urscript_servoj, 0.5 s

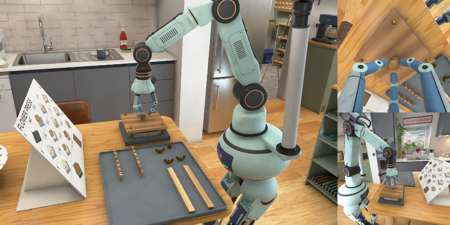R joints 12 11 108 1 54 -119, 425 -95 1056, 0 -1 -100, -27 96 -1, 34, tips 0 -25 147, 22 13 147, -22 12 147. Torso joints 287. Base. Camera 654 996 1545, -28 -87 -40, -96 29 2
servoj([0.2171, 0.1945, 1.8771, 0.0227, 0.9422, -2.0712])
rq_move(194)
set_thumb([0.000, -0.025, 0.147])
set_index([0.022, 0.013, 0.147])
set_middle([-0.022, 0.012, 0.147])
set_torso([0.287])
set_base([0.000, 0.000, 0.0000])

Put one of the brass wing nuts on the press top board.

servoj([0.2194, 0.1504, 1.8228, 0.0216, 1.0418, -2.0712])
rq_move(193)
set_middle([-0.021, 0.012, 0.147])
set_base([0.000, 0.000, 0.0002])
